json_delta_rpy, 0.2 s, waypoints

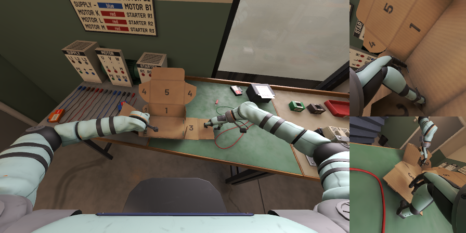R 436 -203 857, 1 20 -98, 7 98 20, 25, tips 13 14 91, 13 66 91, 5 36 63. L 461 161 861, 1 14 -99, -100 2 0, 61, tips 14 11 103, 14 -88 104, 5 -37 63. Base. Head 0 50. Camera 98 -1 1431, 59 0 -80, 0 -100 0

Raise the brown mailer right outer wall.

{"right": {"position": {"x": 0.8, "y": 6.2, "z": -6.3}, "rotation": {"roll": -0.1, "pitch": 0.0, "yaw": -0.1}, "thumb": {"thumb_x": 0.0, "thumb_y": 0.0, "thumb_z": -0.3}, "index": {"index_x": -0.2, "index_y": -0.6, "index_z": 0.0}, "middle": {"middle_x": 0.0, "middle_y": 0.1, "middle_z": 0.3}}, "left": {"position": {"x": -1.6, "y": 0.6, "z": -9.3}, "rotation": {"roll": 0.1, "pitch": 0.9, "yaw": 0.3}, "grip": 0.56, "thumb": {"thumb_x": 3.5, "thumb_y": -9.0, "thumb_z": 2.0}, "index": {"index_x": 1.3, "index_y": 14.8, "index_z": 3.4}}, "base": {"forward": 0.0, "left": -0.1, "turn_left": 0.0}}
